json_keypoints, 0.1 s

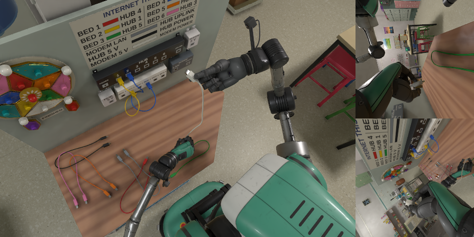R 462 -3 596, 2 96 28, 41 24 -88, 0, tips 17 36 125, 16 58 126, 7 45 62, -10 43 56, -22 42 51. L 431 -11 117, 68 -46 -58, 50 86 -10, 7, tips 15 -31 124, 15 -63 126, 6 -44 74, -10 -41 66, -21 -39 59. Base. Camera 237 261 1099, 28 -29 -92, -55 -83 9
{"right": {"points": [460.2, -118.0, 562.9, 458.3, -5.2, 604.9, 466.6, -0.2, 587.0], "thumb": [16.8, 36.0, 125.0], "index": [15.7, 57.8, 125.9], "middle": [6.7, 44.8, 62.2], "ring": [-9.8, 43.3, 55.8], "little": [-21.7, 41.7, 50.9]}, "left": {"points": [349.9, 44.0, 185.6, 438.0, 0.7, 115.2, 424.2, -22.9, 117.9], "thumb": [14.6, -30.9, 124.3], "index": [15.5, -63.0, 125.8], "middle": [6.4, -43.7, 74.1], "ring": [-9.6, -40.7, 66.1], "little": [-21.4, -39.2, 59.5]}, "base": [0.0, 0.0, 0.000]}

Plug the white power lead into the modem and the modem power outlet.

{"right": {"points": [460.2, -117.9, 563.0, 458.4, -5.0, 604.9, 466.5, -0.1, 587.2], "thumb": [18.0, 50.7, 120.1], "index": [18.3, 42.8, 120.2], "middle": [6.7, 44.7, 62.2], "ring": [-9.8, 43.4, 55.5], "little": [-21.3, 41.7, 51.2]}, "left": {"points": [350.6, 43.5, 189.6, 436.2, 1.5, 115.5, 422.5, -22.2, 118.2], "thumb": [14.8, -31.5, 124.6], "index": [15.3, -63.4, 125.8], "middle": [6.4, -43.8, 73.2], "ring": [-9.6, -40.8, 66.3], "little": [-21.2, -39.2, 59.5]}}
